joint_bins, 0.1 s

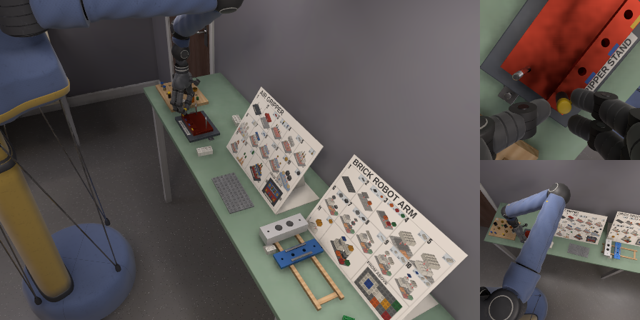R joints 94 29 -126 110 -61 -6 -29, 631 -154 71, -5 -6 -100, -95 -31 7, 19, tips 0 -21 176, 15 20 178, -15 20 178. Torso joints 911. Base. Camera -207 -1364 1004, 54 54 -65, 73 -69 4

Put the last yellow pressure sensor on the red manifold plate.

130 127 130 129 126 130 130 31 128 128 128 128 128 128 128 128 128 128 128 128 128
